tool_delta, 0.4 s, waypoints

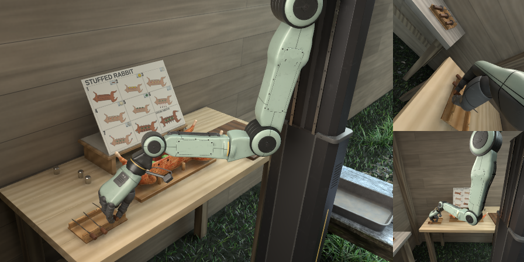R -220 786 981, -19 97 17, -68 -1 -74, 0, tips 19 42 148, 22 69 150, 8 53 77, -14 50 68. Base. Camera 839, 2 44 90, 100 -4 0

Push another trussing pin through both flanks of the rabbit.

R488435440500500501501t501511497i502489497m500500500r500501499 B500500500
